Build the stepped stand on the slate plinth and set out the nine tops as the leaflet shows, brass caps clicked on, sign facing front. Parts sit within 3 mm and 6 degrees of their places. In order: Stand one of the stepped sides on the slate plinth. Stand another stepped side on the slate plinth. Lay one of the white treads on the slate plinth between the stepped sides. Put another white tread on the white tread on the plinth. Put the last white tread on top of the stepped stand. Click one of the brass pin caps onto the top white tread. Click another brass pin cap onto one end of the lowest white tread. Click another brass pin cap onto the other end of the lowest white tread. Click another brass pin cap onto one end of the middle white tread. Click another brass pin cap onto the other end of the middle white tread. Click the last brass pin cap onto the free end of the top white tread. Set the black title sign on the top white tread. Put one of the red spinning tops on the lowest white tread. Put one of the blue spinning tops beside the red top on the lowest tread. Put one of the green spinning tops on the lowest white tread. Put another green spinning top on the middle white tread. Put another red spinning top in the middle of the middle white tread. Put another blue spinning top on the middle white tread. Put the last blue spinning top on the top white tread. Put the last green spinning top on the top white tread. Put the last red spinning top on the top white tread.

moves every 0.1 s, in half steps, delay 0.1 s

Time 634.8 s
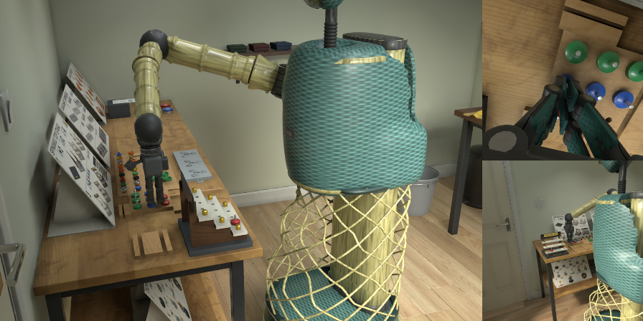C521 R431673608500600500473500596005e421569719

R502472501
R514456502
R531448500
R560458502e508474500
R584472505e507478496
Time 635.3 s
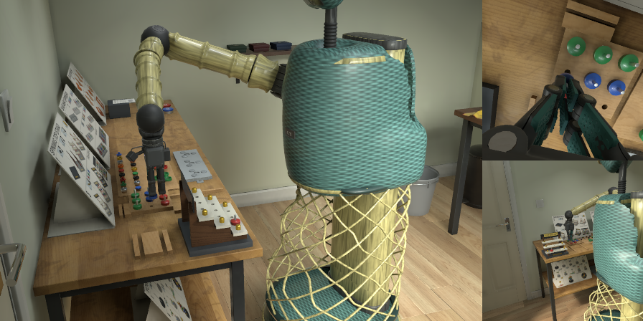C521 R435663608500600500473500596005e423563720

R596482506e508476488
R601484503e508476479
R605484496e510474465
R604484485e510474451
R600484470e510474434
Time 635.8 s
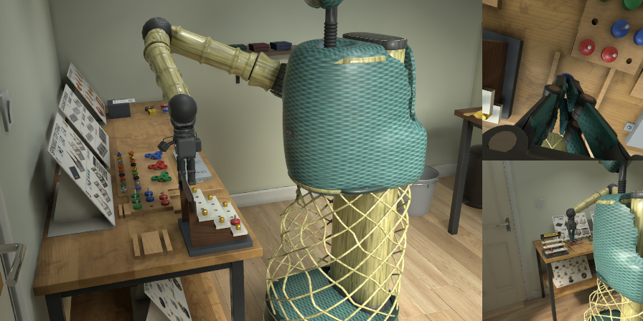C521 R462658608499600500473500596005e426556713

R591484455e514476419
R580484437e517482409
R571484424e519486403
R559484415e521490402
R552484409e524494401
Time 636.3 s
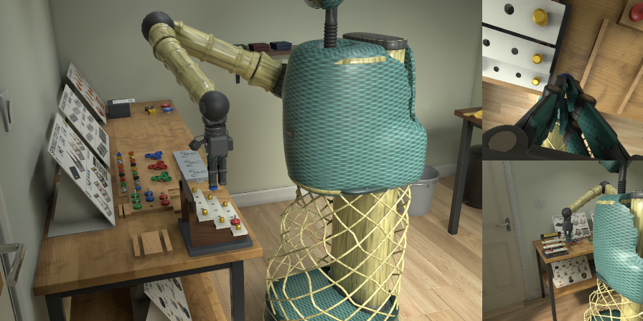C521 R485653593500600500473499596005e431550687

R547486411e526498408
R544492417e528500414
R533514434e522510427
R523534455e511520445
R510538478
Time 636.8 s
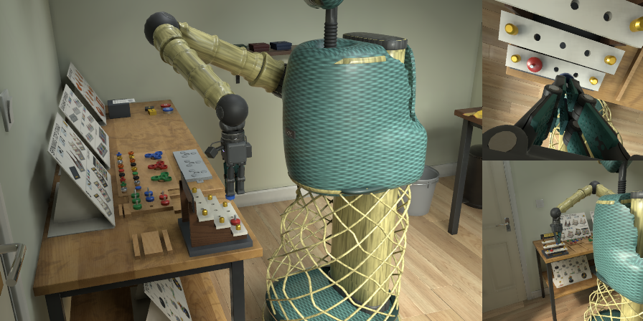C521 R496653572500600501473499596005e437552665

R502530494
R499516502
hold
R500500500
R500500500
R498500499
R494506498
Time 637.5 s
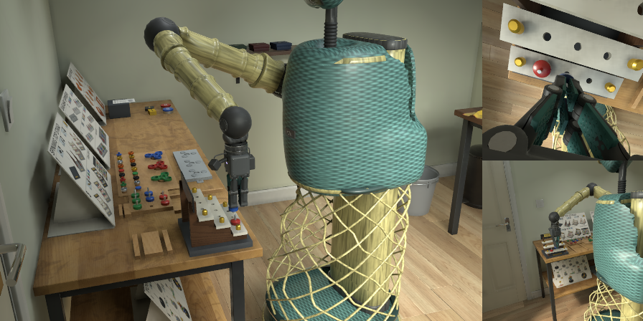C521 R497659570500600500473500596005e437554663

R490512497
R494516498
R498516501
R499518502e497514495
R500518500
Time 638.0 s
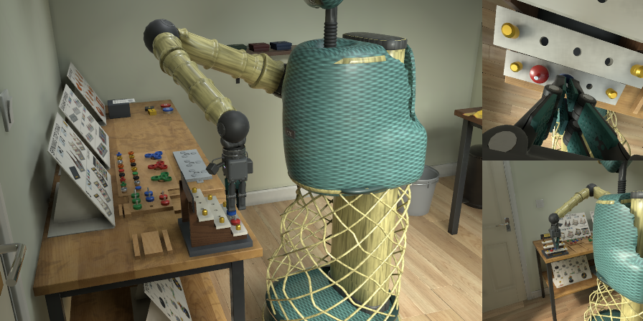C521 R495662570500600500473500596005e436556663

hold
R502502501
R502500501
hold
R500500500500500500513
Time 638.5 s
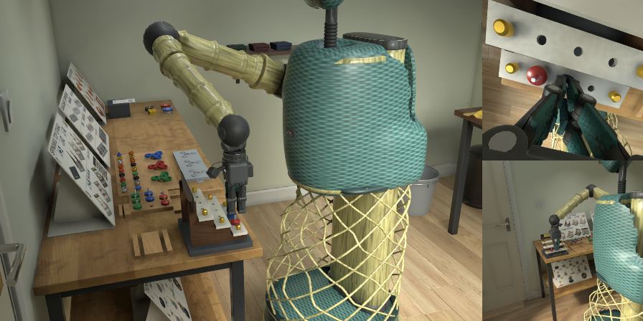C521 R495665570500600500473500596005e436557662

hold
hold
hold
R500498500
R500486500
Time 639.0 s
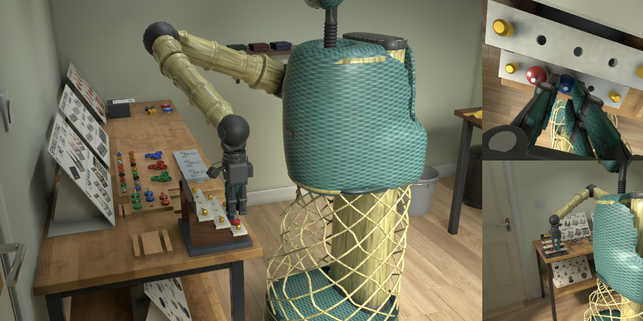C521 R495664570500600500473500596019e436557662

R500470500
R496448507e499476525
R486434519500500500503e496470543
R469448543e486476565
R457472565e477488581
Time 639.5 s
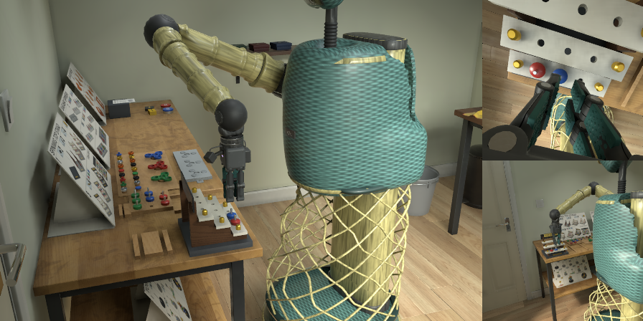C521 R492652575500600500473500596022e435551672

R446496581e472500594
R441512585e473508596
R437518584e475512599
R432518581e477516597
R422518572e479522596
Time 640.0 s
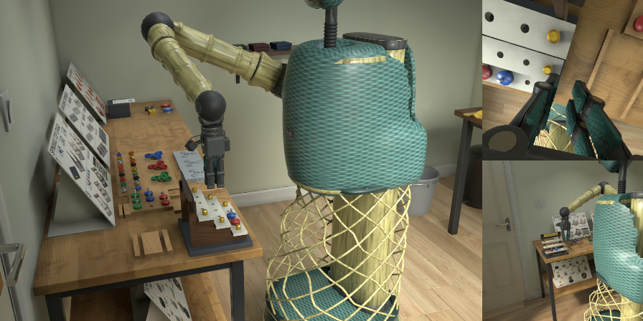C521 R475654597500600499473501596022e428553699

R413520559e484524587
R403520542e488526572
R399518528e491526556
R395518512e492526537
R394518500e491528518
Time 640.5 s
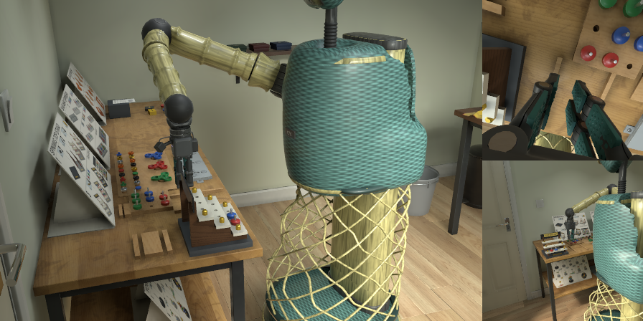C521 R449659607501600500473501596022e424560718

R394518491e491526510
R396516488e491524502
R408514489e493522496
R424516491e493520494
R452520493e494518492
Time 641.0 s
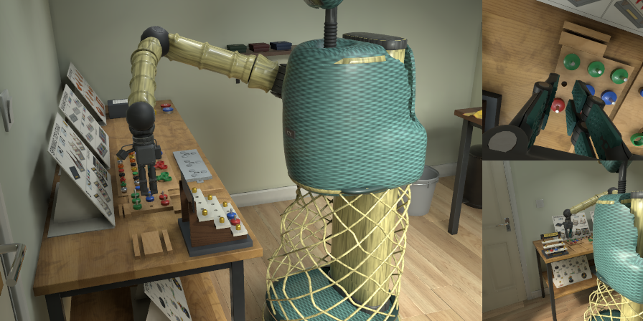C521 R423664605501600500473500596022e422567719

R481522495
R497514497
hold
hold
hold
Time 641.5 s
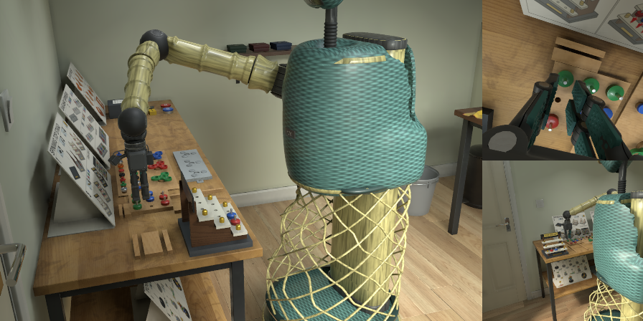C521 R420667605500600500473500596022e421569718

hold
R501510498
R498522499
R498526499
R500524500
R502516501
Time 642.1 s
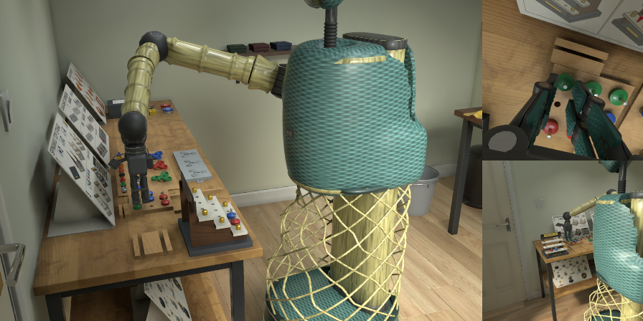C521 R420671605500600500473500596022e420571717

hold
hold
R501498498500500500478
hold
hold
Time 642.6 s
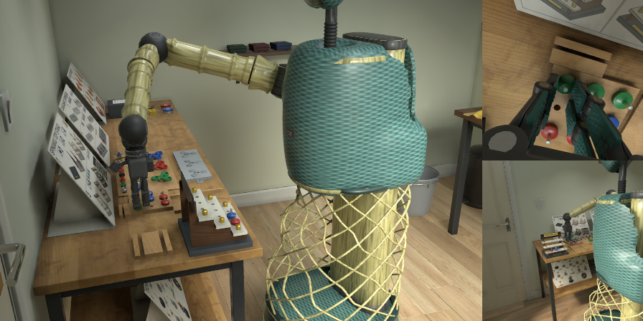C521 R420673604500600500473500596010e420571717

R502500501
R502498501
R500488500e500500506
R500472500e502494507
R508450500e507480506
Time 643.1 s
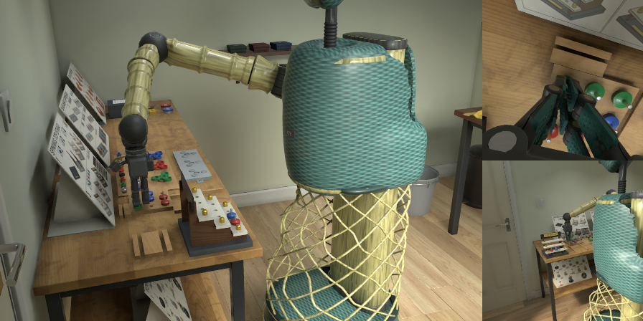C521 R420671605500600500473500596005e421570718

R519432499e511464511
R544432498e512462508
R569448498e512464501
R585470499e510470493
R597484496e509476484
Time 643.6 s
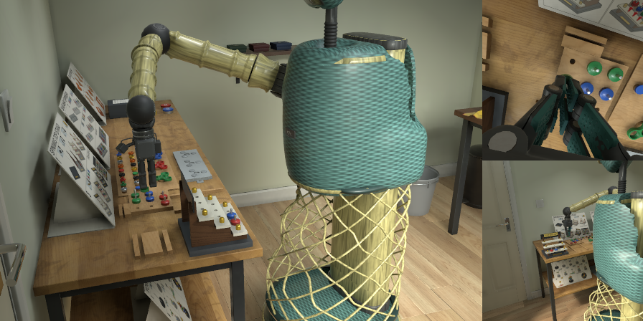C521 R431656605500600499473500596005e424561719

R602490493e507480475
R603492489e507478467
R599490480e508478455
R599490472
R596490462
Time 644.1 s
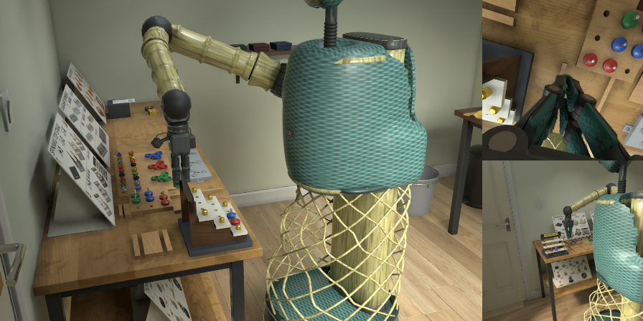C521 R459653601499600500473500596005e426554708

R591492455e515480423
R587492447e514488419
R582492444e519488416
R580494443e524488415
R575498446e523492419
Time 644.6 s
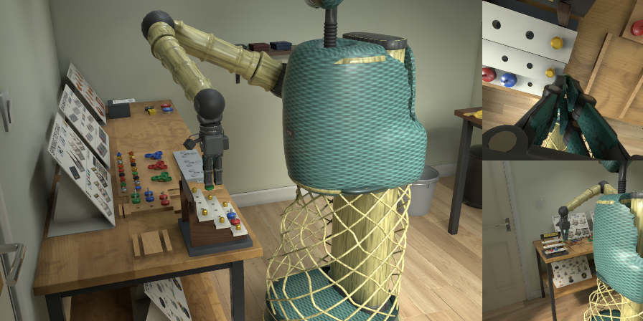C521 R483651588500600500473500596005e432549685

R557518458e517504432
R535536472e511514447
R516538488e502518469
R507530496e496516484
R502516499
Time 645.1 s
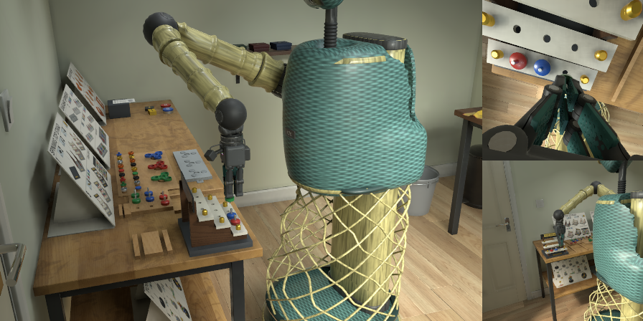C521 R494657580500600500473500596005e434552672

R500504500
hold
R499500502
hold
hold
R494506498
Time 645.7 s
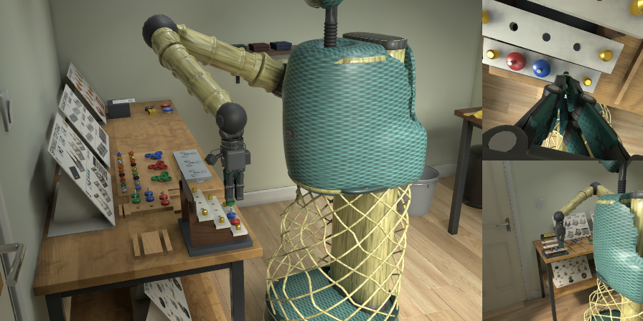C521 R494659580500600500473500596005e434552672

R488512499
R490516499
R496516499
R501518498
R501518498
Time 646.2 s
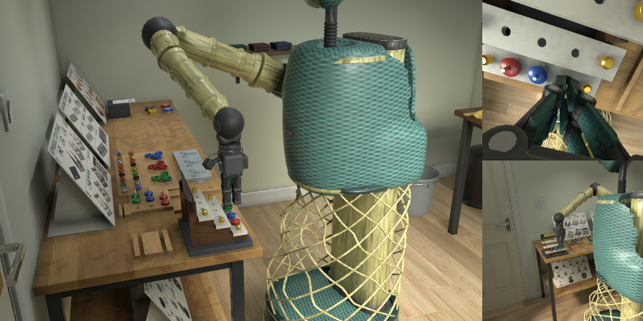C521 R492663580500600500473500596005e433554671

R500512500
hold
hold
R500500500500500500513
hold
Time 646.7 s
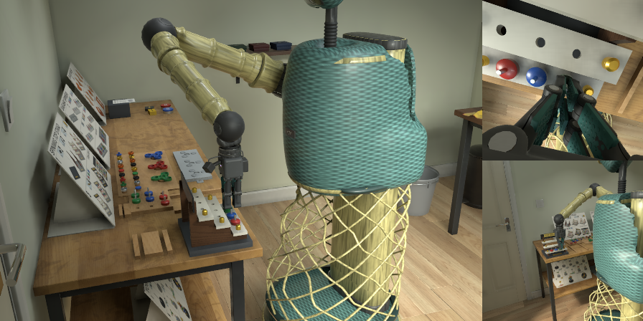C521 R492664580500600500473500596007e433555671

hold
hold
R500498500
R500488500
R500472500e501492511
R495448505e499484527
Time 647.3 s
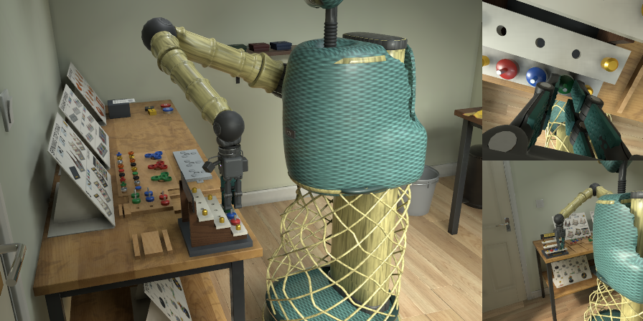C521 R492663580500600500473500596019e434554672

R484434514500500500503
R464444533
R446466551e484490581
R433490562e477508591
R424506566e476516593
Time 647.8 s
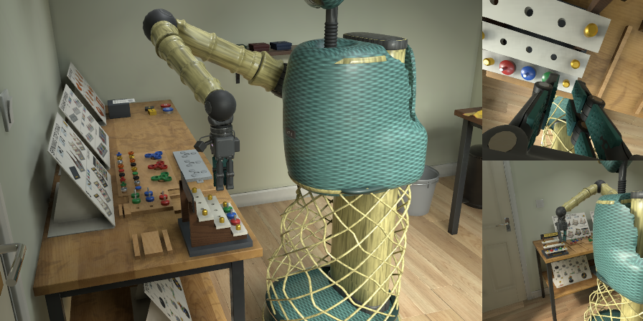C521 R483650588500600499473501596022e430550691

R419510567e481516592
R416510562e484518589
R412512556e487522584
R409512551e491524578
R405512542e492526566
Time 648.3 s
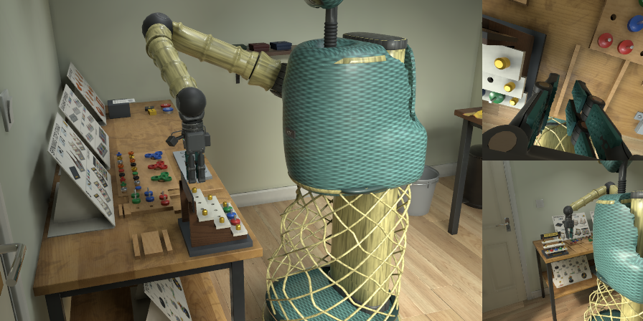C521 R459653605500600499473501596022e426556716

R404510533e495522557
R400510524e495524540
R397510519e495522532
R398512517e495522526
R404516515e495522519
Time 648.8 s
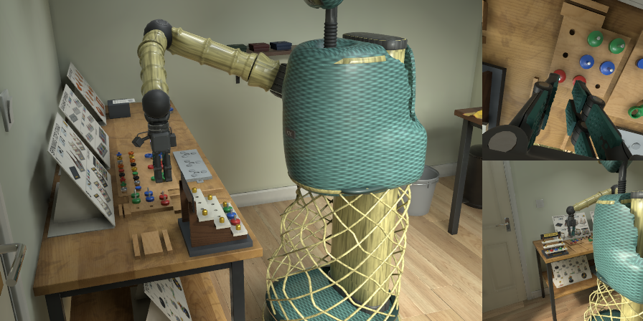C521 R432656613501600500473501596022e424562728

R424532512501500502500e492528506
R448544506
R475542501
R494532498
R501518498
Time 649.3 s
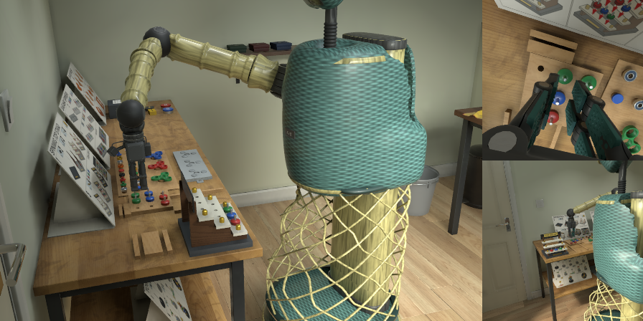C521 R417665615501600500473500596022e422568728

hold
hold
R502498501
hold
hold
R502510499
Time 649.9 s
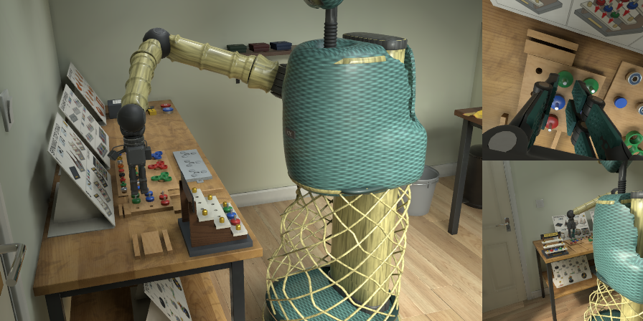C521 R417667615500600500473500596022e422569728

R502522499
R500528500e494520498
R500526500
R500516500
hold
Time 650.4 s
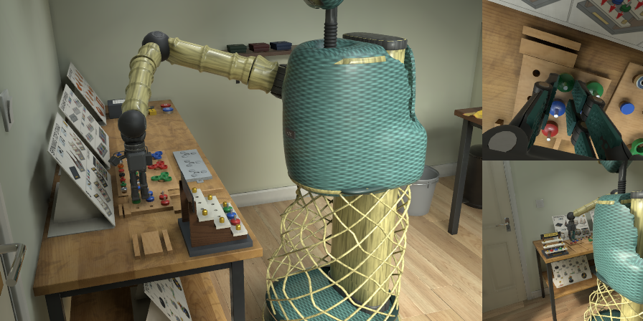C521 R417673615500600500473500596022e421572727

hold
R502498501501500498478
hold
R500500500
hold
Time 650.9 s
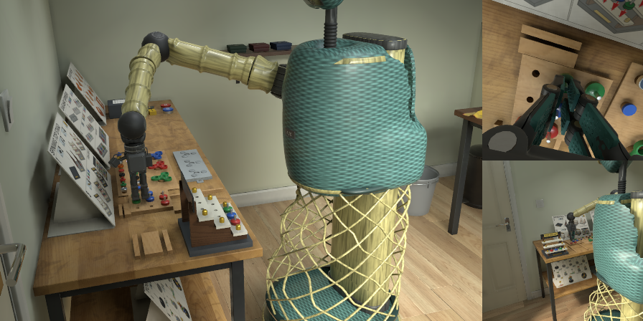C521 R417673615501600500473500596005e421572727

R500498500
R500486500
R502468499
R511442497
R524426494e512464510
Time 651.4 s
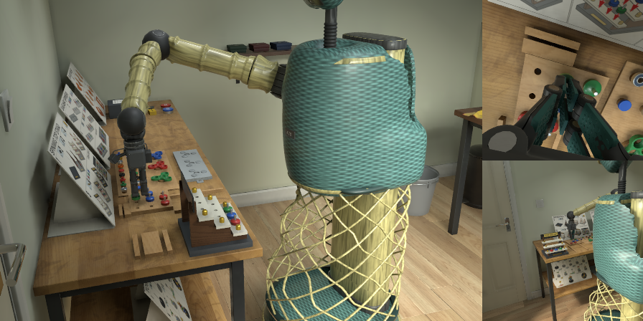C521 R418666615501600500473500596005e422568728

R553430490e512464503
R579450485e509468490
R595468481e508470479
R603480479e506472471
R606486476e507472460
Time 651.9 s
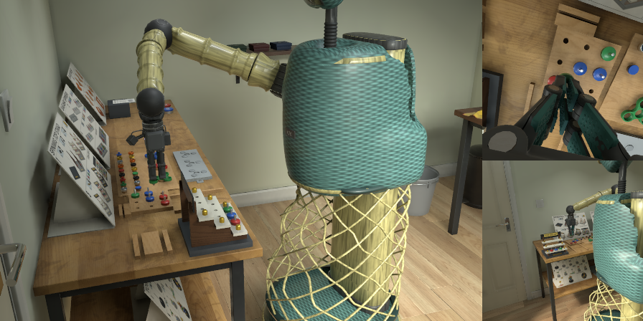C521 R439653611500600500473500596005e425559725

R604484471e507472452
R602484462e508474440
R597484450e510472426
R588484437e512478414
R581484427e514480406
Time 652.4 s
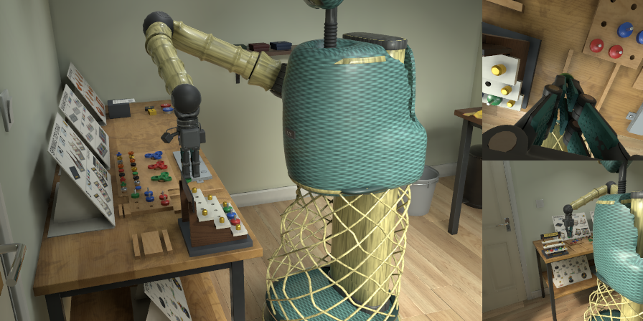C521 R466649600500600501473499596005e428551706

R569484417e517484401
R558484410498500499500e519490402
R552484404e524494401
R544486402e527496402
R542486402e529500404
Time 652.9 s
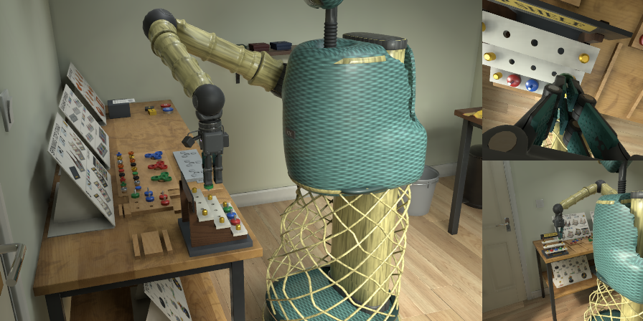C521 R482645575501600501473499596005e434548678

R538492407e529504411
R529510427e522514427
R520532450e516520444
R509538475e505520468
R502532492e497516487
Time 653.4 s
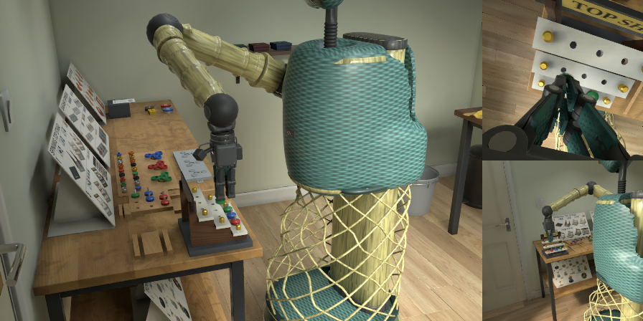C521 R489649558501600501473499596005e440552660

R500518500e497510495
R500506500e498506499
hold
hold
R492506500
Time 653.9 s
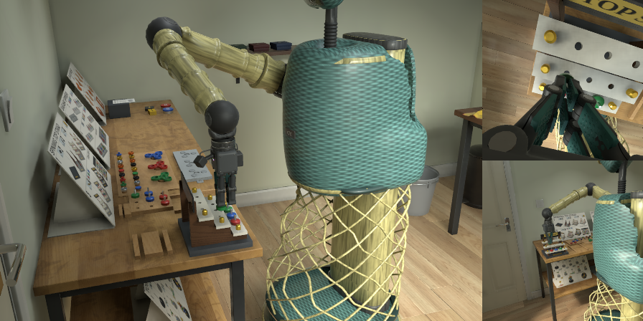C521 R489651557501600500473500596005e439553659

R486512498
R490514497
R498514499
R502516501
R500518500
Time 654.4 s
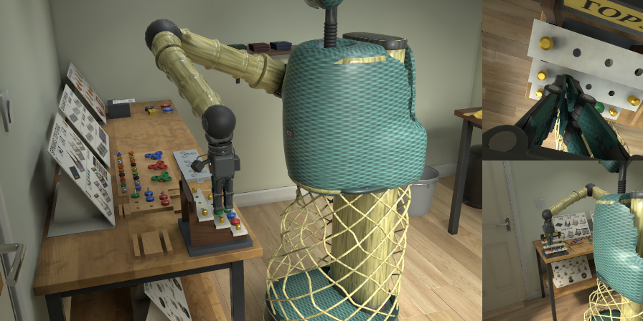C521 R487655557501600500473500596005e438555659

R500512500
hold
hold
hold
R500500500500500500513
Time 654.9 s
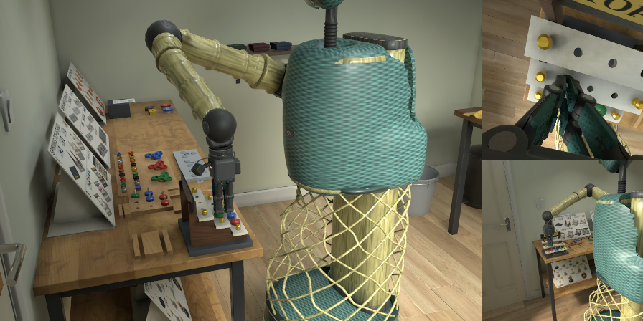C521 R487657557500600500473500596005e438556658

hold
hold
hold
R501498498
R500486500
R499472502e499490510
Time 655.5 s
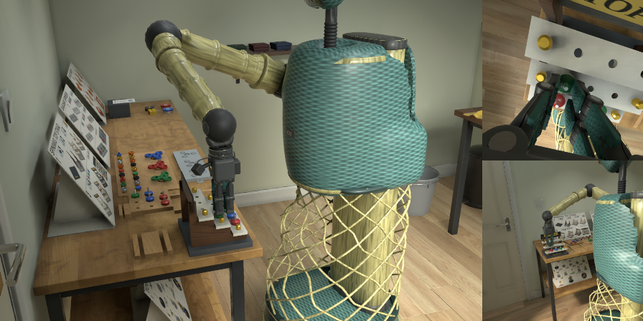C521 R487656557501600500473500596019e439555659

R498460514e498484522
R497460532500500500503e494478536
R496480559e485480554
R493504583e479486569
R489516599e476492580
